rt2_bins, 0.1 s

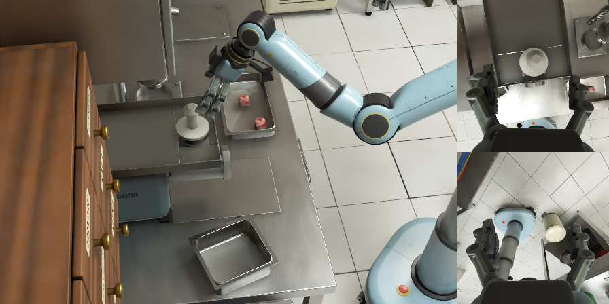R 515 -241 1100, 0 0 -100, 0 -100 0, 104. L 602 556 1249, 41 27 -87, 56 -83 0, 104. Camera -98 1392 2333, 39 -51 -76, -79 -61 1

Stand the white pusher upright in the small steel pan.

0 128 128 128 128 128 128 0 129 127 128 128 128 128 0
